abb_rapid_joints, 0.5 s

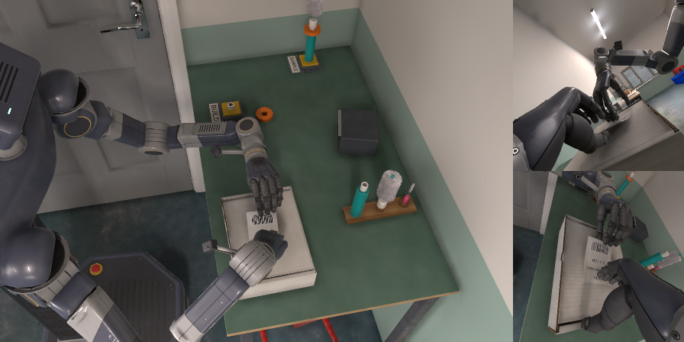R joints 38 64 -52 88 76 -93 -29, 512 -145 96, -2 -5 -100, 41 91 -5, 80, tips 15 -1 124, 21 94 126, 4 94 125, -13 94 122, -27 93 108. L joints 26 41 -41 72 114 -70 -76, 529 -13 110, 8 -82 -57, -6 57 -82, 22, tips 15 -25 124, 21 -62 125, 4 -62 125, -12 -63 122, -27 -65 109. Torso joints 462. Base. Camera 450 -630 1163, 6 57 -82, 99 -11 0
T_ROB_R: MoveAbsJ [38.3,64.0,-52.2,88.3,75.6,-93.0,-28.6], vmax, fine, tool0;
T_ROB_R: g_MoveTo 79.9;
T_ROB_R: Set_thumb [14.6,-0.7,124.2];
T_ROB_R: Set_index [20.5,94.0,125.7];
T_ROB_R: Set_middle [4.0,94.4,125.3];
T_ROB_R: Set_ring [-12.5,94.2,122.1];
T_ROB_R: Set_little [-27.1,93.3,107.6];
T_ROB_L: MoveAbsJ [25.7,41.5,-41.3,71.7,114.2,-69.9,-76.3], vmax, fine, tool0;
T_ROB_L: g_MoveTo 21.7;
T_ROB_L: Set_thumb [15.3,-25.3,124.1];
T_ROB_L: Set_index [21.0,-62.1,125.4];
T_ROB_L: Set_middle [4.2,-61.8,124.8];
T_ROB_L: Set_ring [-12.4,-62.9,121.7];
T_ROB_L: Set_little [-27.5,-64.9,109.3];
Set_torso [461.7];
Set_base [0.0,0.0,0.0];

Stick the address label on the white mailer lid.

T_ROB_R: MoveAbsJ [38.8,64.0,-52.3,87.4,75.6,-93.7,-29.6], vmax, fine, tool0;
T_ROB_R: g_MoveTo 80.6;
T_ROB_R: Set_thumb [14.7,-0.9,124.2];
T_ROB_R: Set_middle [3.2,95.3,126.2];
T_ROB_R: Set_ring [-12.5,94.4,122.1];
T_ROB_R: Set_little [-27.8,95.6,107.3];
T_ROB_L: MoveAbsJ [35.7,35.5,-40.8,82.6,109.2,-71.2,-70.3], vmax, fine, tool0;
T_ROB_L: g_MoveTo 16.0;
T_ROB_L: Set_thumb [15.4,-30.8,124.1];
T_ROB_L: Set_index [21.0,-62.2,125.4];
T_ROB_L: Set_middle [4.2,-61.9,124.8];
T_ROB_L: Set_ring [-12.4,-62.3,122.0];
T_ROB_L: Set_little [-27.5,-65.0,109.3];
Set_base [0.1,0.0,0.0];
